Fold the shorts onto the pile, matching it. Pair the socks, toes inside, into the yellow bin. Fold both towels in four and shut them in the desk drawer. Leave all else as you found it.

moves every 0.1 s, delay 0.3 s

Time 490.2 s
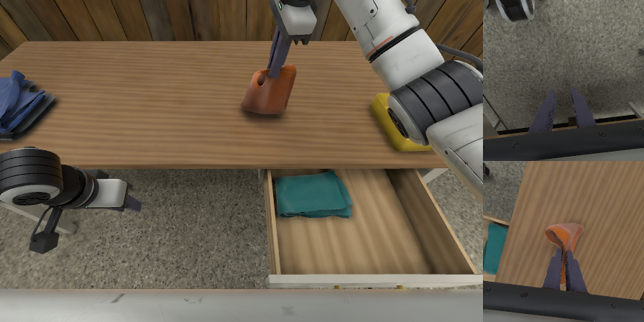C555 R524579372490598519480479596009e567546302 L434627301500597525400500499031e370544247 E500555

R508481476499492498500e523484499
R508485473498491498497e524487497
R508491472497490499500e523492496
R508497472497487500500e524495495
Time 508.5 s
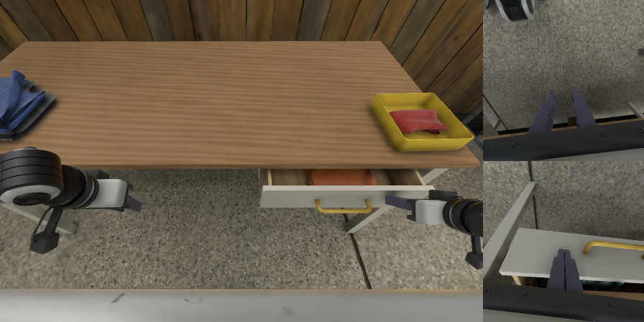C555 R611642314492583555400492497001e638520247 L434627301500597525400500499031e370544247 E500555

R499498514
R499498509
hold
hold
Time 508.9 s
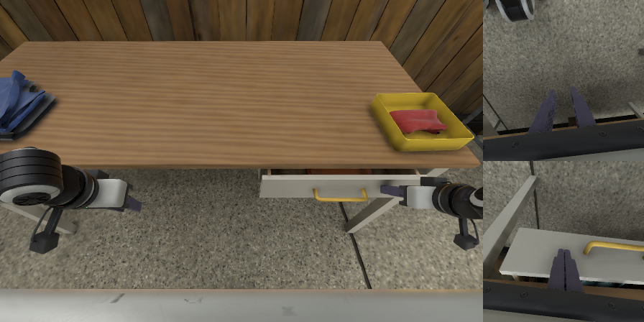C555 R611642323493583556400494497001e634518257 L434627300500597525400500499031e370544247 E500555

hold
R499497506
R499497508e496497507
R499497510501499499500e494496510
R499497509e495497508
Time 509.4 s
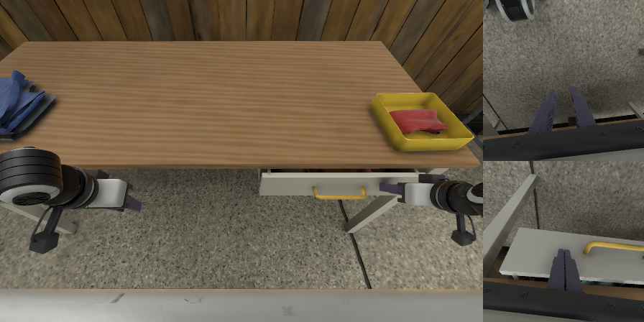C555 R611642324493583556400494498001e633519258 L434627301500597525400500499031e370544247 E500555

R499497509e497498505
R499497508e497499505
R499497509e496498506
R499497509e496498506
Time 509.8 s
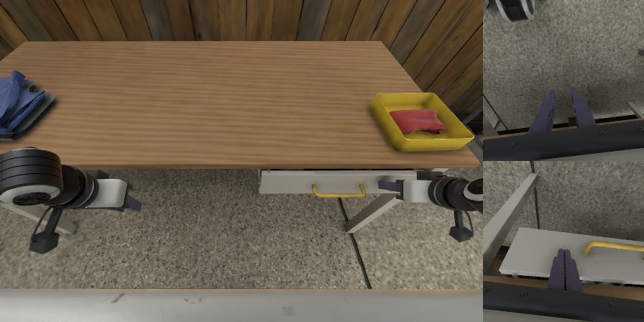C555 R611642326494583556400494497001e631517261 L434627300500597525400500499031e370544247 E500555

R499497509e497499505
R499497508e496499506
R499497508e496499505
R499497509e496499505
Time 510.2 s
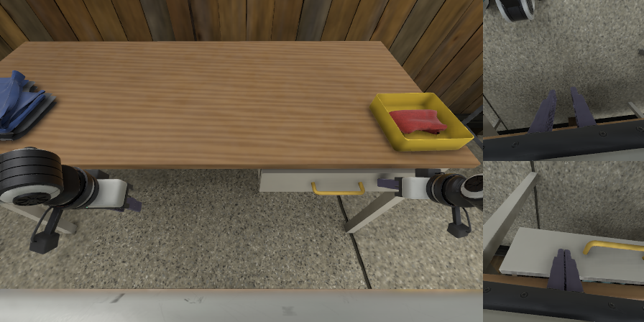C555 R611642328494583556400494497001e629517264 L434627301500597525400500499031e370544247 E500555

R499497509e496499506
R499497509e496499506
R499497509e496499505
R499497509e496499505
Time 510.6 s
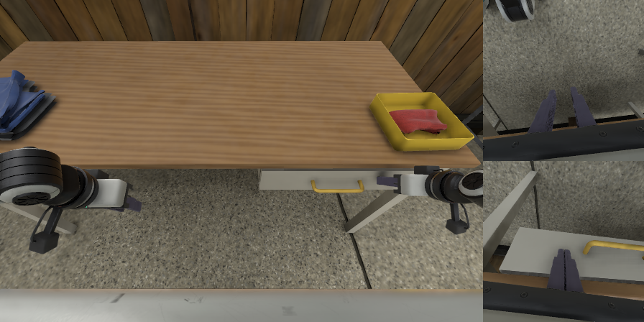C555 R611641330494583556400494497001e628516266 L434627301500597525400500499031e370544247 E500555

R499497509502499499500e496499505
R499497509e496499505
R499497510e496498505
R499497512e496500506
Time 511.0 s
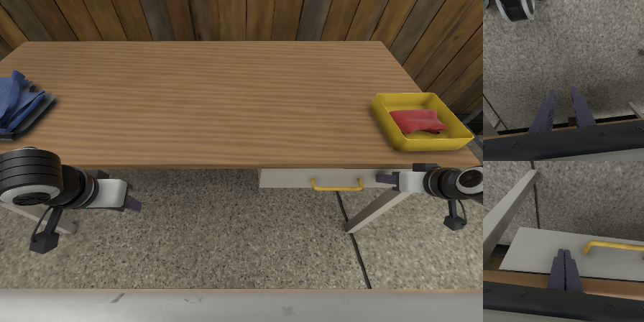C555 R611641331494583556400494497001e626515268 L434627300500597525400500499031e370544247 E500555

R500499500501500500500e502501497
hold
R499499501501499500500
hold
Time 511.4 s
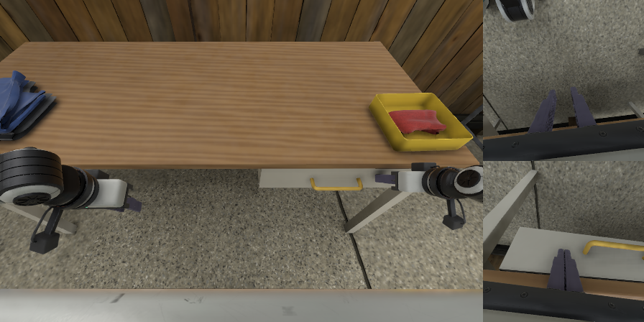C555 R611642332494583555400495497001e625515271 L434627301500597525400500499031e370544248 E500555

hold
hold
R500498496501499500506
R500497491501499500510
R500498483499500500500
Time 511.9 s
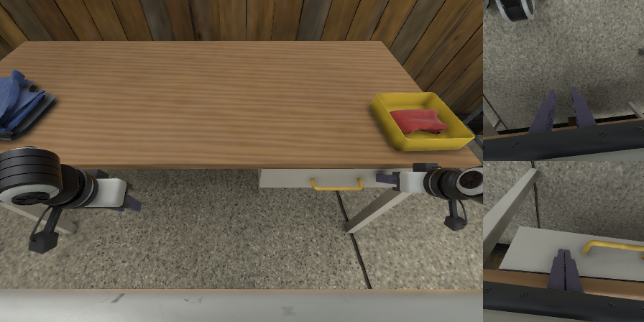C555 R611641331494583556400495497001e625515269 L434627301500597525400500499031e370544247 E500555

R501497479498500500510
R501496478
R501496477498500501507
R501495478497500501500
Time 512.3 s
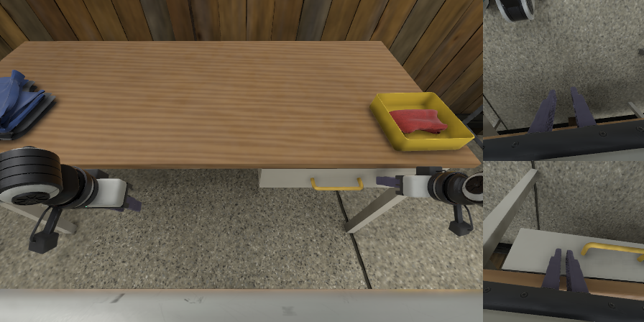C555 R611640327493582556400495496011e627514266 L434627301500597525400500499031e370544247 E500555

R501493478497500501507
R500492478496499501500
R500492479496499501507
R501491480496500501500
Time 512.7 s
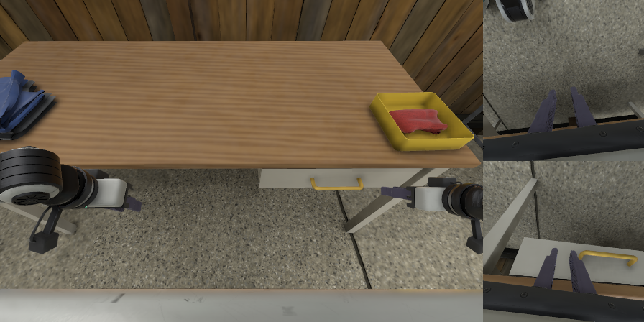C555 R612638318493584554400494496026e629510261 L434627301500597525400500499031e370544247 E500555

R502489481497500501507
R501488481497500500500
R501489481496499500504
R501491485497499501500
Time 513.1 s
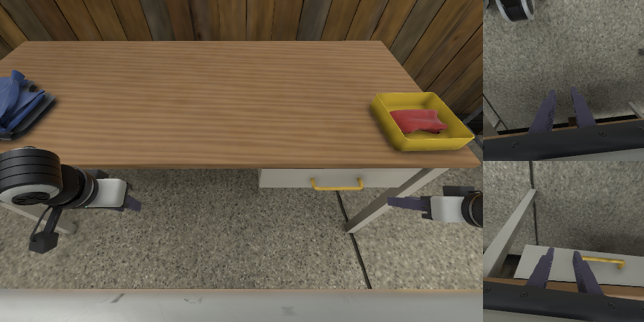C555 R612634308491587549400492496040e629504254 L434627300500597525400500499031e370544247 E500555

R501493490498500501500
R500496495
hold
hold
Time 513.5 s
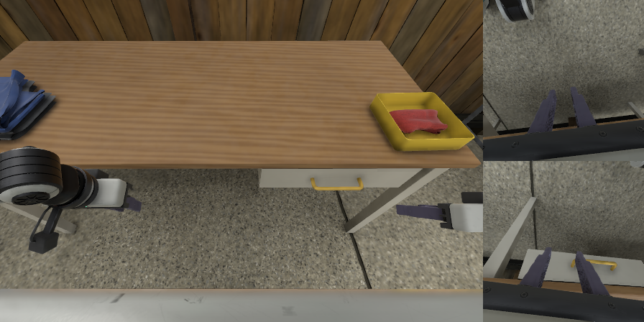C555 R613629300490589545401491495050e629498248 L434627300500597525400500499031e370544247 E500555

hold
hold
hold
hold
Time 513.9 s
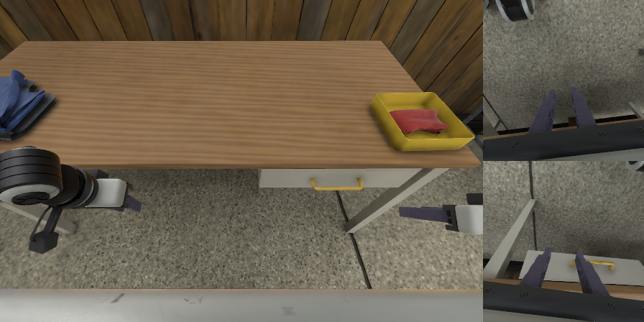C555 R612628299489589544401491495050e628496246 L434627300500597525400500499031e370544247 E500555

hold
hold
hold
hold
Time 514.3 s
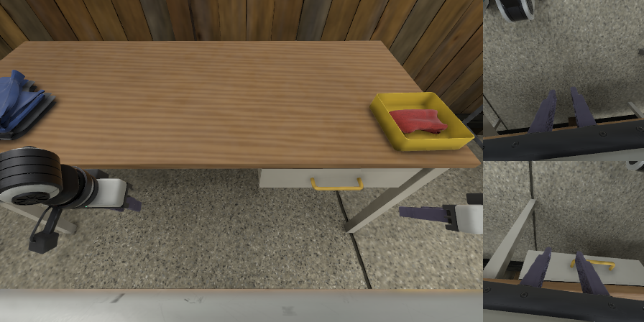C555 R612628299490589544401491495050e628496247 L434627300500597525400500499031e370544247 E500555

hold
hold
hold
hold
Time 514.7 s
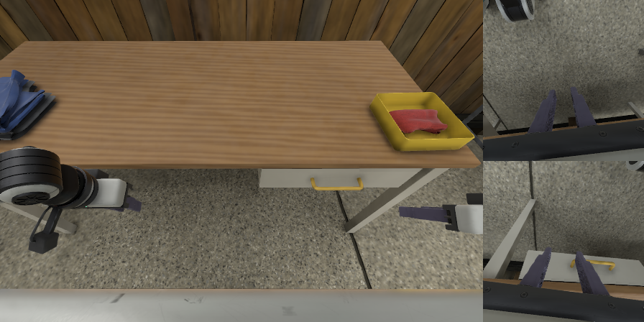C555 R612628299490589544401491495050e628496247 L434627300500597525400500499031e370544247 E500555

done
